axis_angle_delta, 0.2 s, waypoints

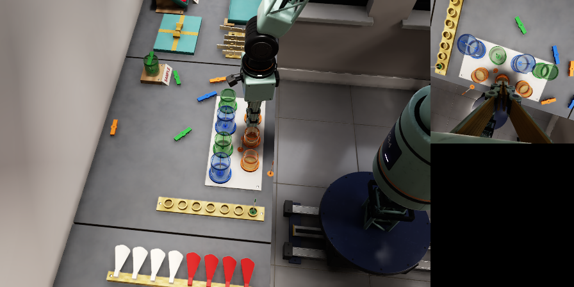R 611 21 944, -1 0 -100, 17 -98 0, 1. Base. Camera 650 799 1979, 5 -55 -84, -99 -10 0

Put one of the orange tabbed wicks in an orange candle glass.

position: 0.0 0.0 -2.5; rotation: -0.03 -1.00 0.03 0.3; gripper: 0.0
base: 0.0 0.0 0.0
